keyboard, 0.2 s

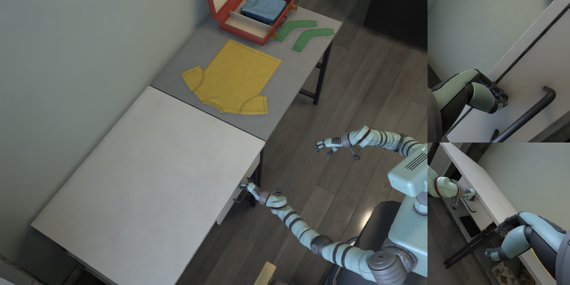R 386 1721 970, -26 97 5, -94 -26 20, 36, tips 13 15 105, 17 63 105, 3 63 105. L 21 1880 886, -66 63 41, 54 77 -33, 0, tips 12 -32 103, 18 -39 104, 4 -37 102. Base. Camera 1955, -5 86 51, 100 6 0

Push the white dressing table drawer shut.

-
